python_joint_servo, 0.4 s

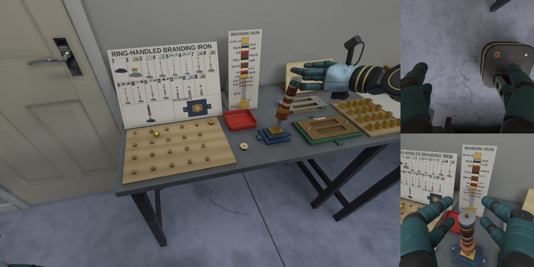R joints 51 101 -50 109 126 -20 59, 559 -411 1047, 89 33 -32, 35 -94 -1, 41, tips 19 -29 131, 19 29 131, -19 28 131, -19 -28 131. L joints 85 114 -105 143 -105 76 -59, 251 369 789, 0 0 -100, 0 -100 0, 112, tips 19 66 131, 19 -66 131, -19 -66 131, -19 66 131. Torso joints 599. Base. Head -12 45. Camera 132 -17 1302, 69 -15 -71, -21 -98 0
right.servo_j([0.888, 1.762, -0.876, 1.895, 2.204, -0.353, 1.036])
right.gripper.move(0.041)
right.move_thumb(0.019, -0.029, 0.131)
right.move_index(0.019, 0.029, 0.131)
right.move_middle(-0.019, 0.028, 0.131)
right.move_ring(-0.019, -0.028, 0.131)
left.servo_j([1.478, 1.985, -1.836, 2.502, -1.833, 1.334, -1.027])
left.gripper.move(0.112)
left.move_thumb(0.019, 0.066, 0.131)
left.move_index(0.019, -0.066, 0.131)
left.move_middle(-0.019, -0.066, 0.131)
left.move_ring(-0.019, 0.066, 0.131)
torso.move(0.599)
base.move(0.000, 0.000, 0.000)
head.move(-0.208, 0.784)

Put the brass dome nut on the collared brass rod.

right.servo_j([1.040, 1.904, -1.043, 1.973, 2.429, -0.369, 0.837])
left.servo_j([1.478, 1.984, -1.836, 2.502, -1.833, 1.334, -1.027])
